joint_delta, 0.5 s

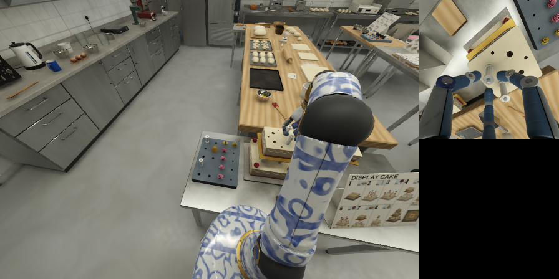R joints -3 25 -24 85 9 72 -47, 527 -131 311, -1 -2 -100, 91 41 -2, 33, tips 0 -25 146, 21 12 145, -21 12 146. Torso joints 579. Base. Camera 16 165 800, 64 12 -76, 18 -98 0

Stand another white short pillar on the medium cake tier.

R430500525462494536604506t500498501i503502501m498501500 B500500500
